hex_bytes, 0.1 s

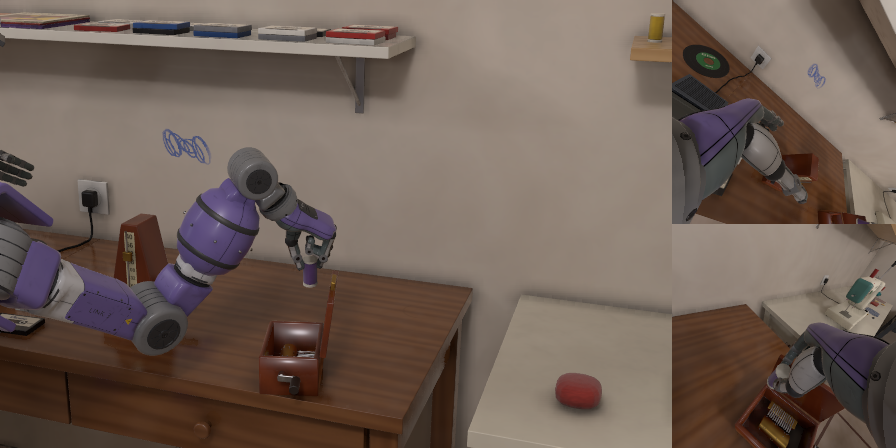R -40 543 1468, -6 96 28, 98 0 20, 7, tips 15 32 124, 16 63 126, 6 44 63, -10 42 56. L -598 418 1652, 94 32 -10, 5 -41 -91, 96, tips 15 12 123, 21 -106 124, 4 -106 125, -13 -107 122. Camera 737, 0 31 95, 100 -1 0

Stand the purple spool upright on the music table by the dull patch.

7F687B7817BF83C738FFF800800800800800800800800800800800800800800800800800800000800800800800800800800800800800800800
